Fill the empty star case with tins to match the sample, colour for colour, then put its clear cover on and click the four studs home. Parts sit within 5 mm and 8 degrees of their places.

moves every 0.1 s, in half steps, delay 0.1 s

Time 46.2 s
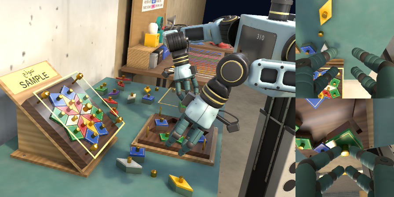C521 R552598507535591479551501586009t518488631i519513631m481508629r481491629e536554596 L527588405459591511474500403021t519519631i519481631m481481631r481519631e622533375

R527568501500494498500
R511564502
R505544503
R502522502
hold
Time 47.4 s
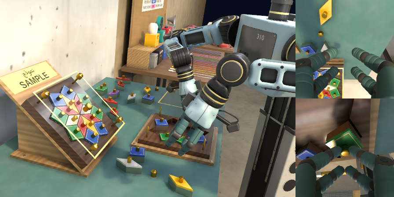C521 R557611507538591481546499589009t518488631i519513631m481508629r481491629e537560594 L527588405459591511474500403021t519519631i519481631m481481631r481519631e622533375

R502512502
R503520504
R505526505e503502504
R506526507
R503520505t500502499i500495498
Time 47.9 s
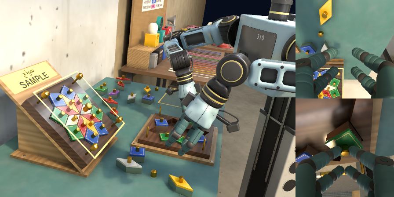C521 R557614507538591482545499589009t518488631i519513631m481508629r481491629e537561593 L527588405459591511474500403021t519519631i519481631m481481631r481519631e622533375

Rt500501500i500498500
Rt500499500i500501500m500501500r500499500
Rt500497500i500504500m500504500r500496500
Rt500495500i500506500m500506500r500494500
Rt500494500m500507501r500493501
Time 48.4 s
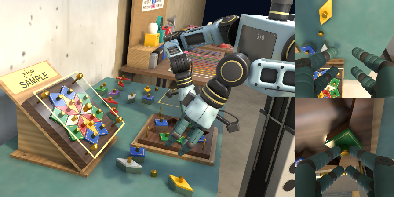C521 R557616507538591482546499589012t518487631i519515632m481509629r481491629e538561594 L527588405459591511474500403021t519519631i519481631m481481631r481519631e622532375

Rm500506502r500494502
Rt500496500i500501500m500505502
Rr500497501
Rt500499500r500498500
Rt500501500
Rm500501500r500499500
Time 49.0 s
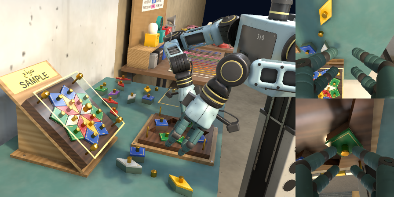C521 R557616507538591482546499589022t518481631i519519632m481518631r481482631e538561594 L527588405459591511474500403021t519519631i519481631m481481631r481519631e622532375

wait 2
R502472502
R497446505
R480428524500504500500
R457432548500506500500
R433452573500510500500
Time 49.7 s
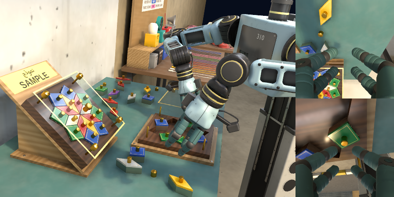C521 R555608509538591481547499588022t518481631i519519632m481518631r481482631e537558595 L527588405459591511474500403021t519519631i519481631m481481631r481519631e622532375

R416474590500510500500
R408492600500512500500
R404498603500512500500
R404500603500512500500
R404500603500512500500
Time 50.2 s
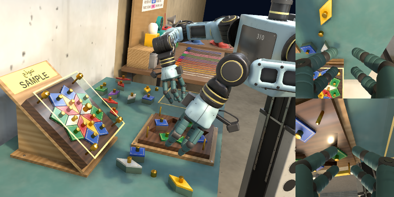C521 R538604527536591478554500584022t518481631i519519632m481518631r481482631e546549609 L527588405459591511474500403021t519519631i519481631m481481631r481519631e622532375

R404500603500512500500
R404500603500512502500
R404500603500512502500
R404500603500512502500
R404500603500512502500
